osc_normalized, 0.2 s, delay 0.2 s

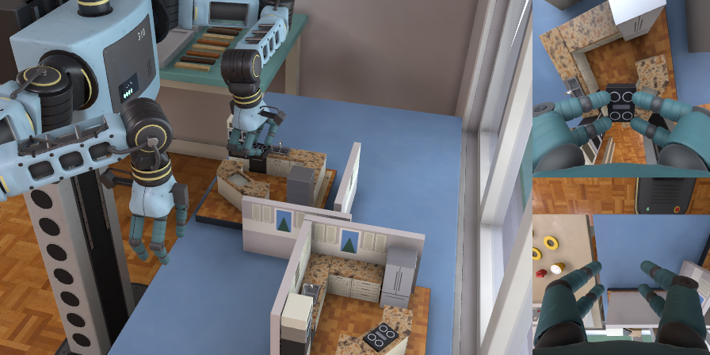R 327 -347 227, 0 0 -100, -2 100 0, 50, tips 19 -33 131, 19 33 131, -19 33 131, -19 -33 131. L 360 73 145, 11 10 -99, -30 -94 -13, 22, tips 19 19 108, 19 -19 108, -19 -19 108, -19 19 108. Base. Camera 708 -1006 894, -23 77 -59, 96 29 0

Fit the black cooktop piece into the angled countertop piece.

[0.000, 0.000, 0.000, 0.000, 0.000, 0.000, 0.08, 0.000, 0.000, 0.000, 0.000, 0.000, 0.000, 0.000, 0.000, 0.000, 0.000, 0.000, 0.000, -0.022, -0.015, -0.095, -0.007, 0.001, -0.037, 0.87, 0.000, 0.000, 0.000, 0.000, 0.000, 0.000, 0.000, 0.000, 0.000, 0.000, 0.000, 0.000, 0.000, 0.000, 0.000]
